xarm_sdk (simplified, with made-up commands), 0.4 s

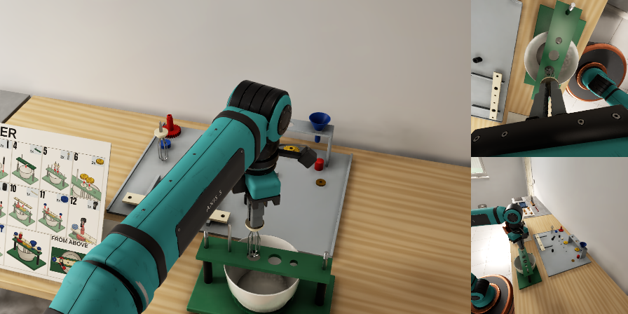R 490 -66 1073, 0 0 -100, -81 -58 0, 7. Base. Camera -219 -282 1801, 74 26 -62, 33 -94 0
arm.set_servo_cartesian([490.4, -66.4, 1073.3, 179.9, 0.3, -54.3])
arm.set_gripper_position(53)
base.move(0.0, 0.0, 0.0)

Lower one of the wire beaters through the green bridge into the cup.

arm.set_servo_cartesian([490.3, -66.3, 1062.9, 179.9, 0.3, -54.3])
arm.set_gripper_position(1)
base.move(0.0, 0.2, 0.0)
